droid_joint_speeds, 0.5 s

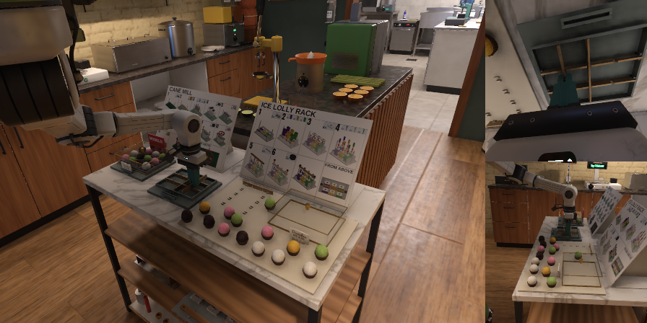R joints -81 61 94 72 -63 -79 -11, 738 308 858, -1 0 -100, -28 96 0, 2. Torso joints 547. Base. Camera 279 -555 1450, 55 69 -47, 77 -64 -4

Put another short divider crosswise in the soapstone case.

[0.00, -0.02, 0.01, -0.02, 0.02, 0.03, 0.01, 1.00, 0.000, 0.000, 0.000, 0.000]
